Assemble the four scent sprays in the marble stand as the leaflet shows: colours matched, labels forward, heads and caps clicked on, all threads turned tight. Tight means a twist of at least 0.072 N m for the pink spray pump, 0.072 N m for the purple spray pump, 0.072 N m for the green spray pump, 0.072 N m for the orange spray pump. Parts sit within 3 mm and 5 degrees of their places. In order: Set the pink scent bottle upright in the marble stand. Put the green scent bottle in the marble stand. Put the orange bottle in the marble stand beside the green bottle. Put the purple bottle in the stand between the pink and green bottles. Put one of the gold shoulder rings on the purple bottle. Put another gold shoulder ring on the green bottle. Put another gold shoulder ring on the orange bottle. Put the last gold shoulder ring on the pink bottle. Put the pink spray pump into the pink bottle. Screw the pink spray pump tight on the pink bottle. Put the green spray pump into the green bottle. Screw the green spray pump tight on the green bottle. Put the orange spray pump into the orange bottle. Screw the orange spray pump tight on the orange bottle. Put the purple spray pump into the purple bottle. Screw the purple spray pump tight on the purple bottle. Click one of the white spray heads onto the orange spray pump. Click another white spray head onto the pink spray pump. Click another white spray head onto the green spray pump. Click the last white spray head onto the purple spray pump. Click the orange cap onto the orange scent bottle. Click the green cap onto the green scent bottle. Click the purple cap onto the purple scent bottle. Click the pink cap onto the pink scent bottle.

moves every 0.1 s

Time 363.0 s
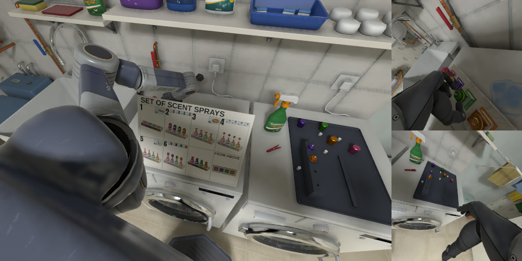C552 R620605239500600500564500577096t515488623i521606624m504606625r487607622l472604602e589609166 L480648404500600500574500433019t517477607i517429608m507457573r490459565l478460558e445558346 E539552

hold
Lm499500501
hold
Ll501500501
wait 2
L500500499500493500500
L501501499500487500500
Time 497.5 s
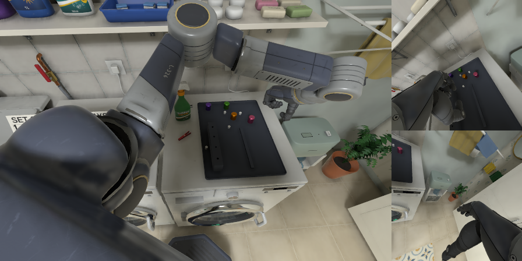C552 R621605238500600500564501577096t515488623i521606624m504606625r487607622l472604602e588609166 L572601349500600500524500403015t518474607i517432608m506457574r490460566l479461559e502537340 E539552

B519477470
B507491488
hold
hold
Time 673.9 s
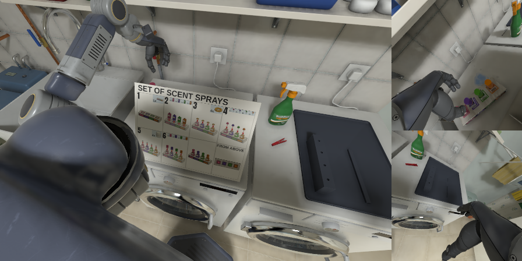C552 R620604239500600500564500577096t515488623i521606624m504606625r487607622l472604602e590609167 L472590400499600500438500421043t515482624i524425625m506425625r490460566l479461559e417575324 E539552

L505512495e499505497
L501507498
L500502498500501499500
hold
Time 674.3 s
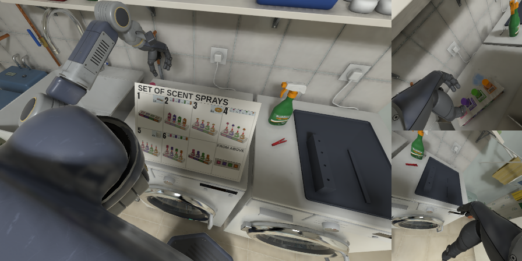C552 R620604239500600500564500577096t515488623i521606624m504606625r487607622l472604602e590609167 L473593399500600500438500422043t515482624i524425625m506425625r490460566l479461559e417577323 E539552

hold
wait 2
L499499499
L499500500
hold
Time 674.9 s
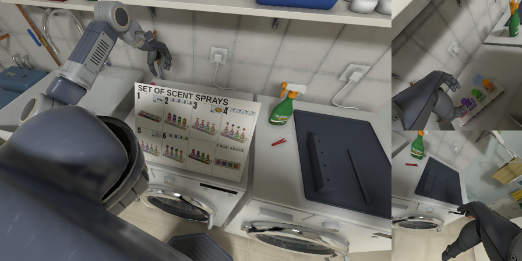C552 R620604239500600500564500577096t515488623i521606624m504606625r487607622l472604602e590609167 L473593400500600500438500422043t515482624i524425625m506425625r490460566l479461559e417577323 E539552

hold
hold
hold
hold
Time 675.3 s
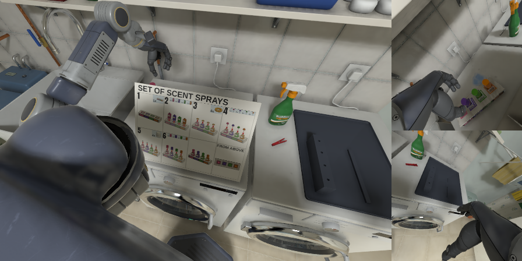C552 R620604239500600500564500577096t515488623i521606624m504606625r487607622l472604602e590609167 L473594400500600500438500422043t515482624i524425625m506425625r490460566l479461559e417577323 E539552

hold
hold
hold
hold
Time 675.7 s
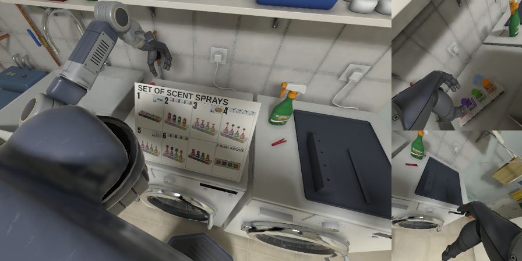C552 R620604239500600500564500577096t515488623i521606624m504606625r487607622l472604602e590609167 L473594400500600500438500422043t515482624i524425625m506425625r490460566l479461559e417577323 E539552

done
